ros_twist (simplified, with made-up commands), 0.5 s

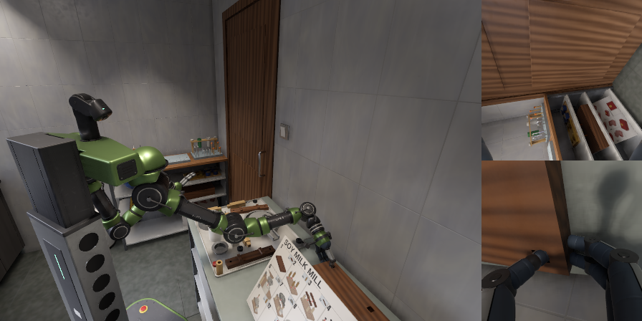R 444 -834 25, -8 -37 -93, 70 64 -32, 16, tips 0 -19 145, 12 14 145, -12 14 145. L 597 56 103, 90 -28 -33, -30 14 -94, 126, tips 0 103 127, 12 -102 129, -12 -102 129. Base. Camera -405 -868 805, 82 45 -36, 48 -88 -1

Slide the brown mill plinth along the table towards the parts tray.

right_twist: {linear: {x: 0.060, y: 0.092, z: 0.001}, angular: {x: -0.01, y: -0.02, z: 0.15}}
right_gripper: {position: 0.001}
right_thumb: {thumb_x: 0.000, thumb_y: 0.000, thumb_z: 0.000}
right_index: {index_x: 0.000, index_y: 0.003, index_z: 0.005}
right_middle: {middle_x: 0.000, middle_y: 0.002, middle_z: 0.003}
left_twist: {linear: {x: 0.001, y: 0.001, z: -0.001}, angular: {x: 0.00, y: 0.00, z: 0.00}}
left_gripper: {position: 0.126}
left_thumb: {thumb_x: 0.000, thumb_y: 0.000, thumb_z: 0.000}
left_index: {index_x: 0.000, index_y: 0.000, index_z: 0.000}
left_middle: {middle_x: 0.000, middle_y: 0.000, middle_z: 0.000}
cmd_vel: {linear: {x: 0.000, y: 0.000}, angular: {z: 0.002}}
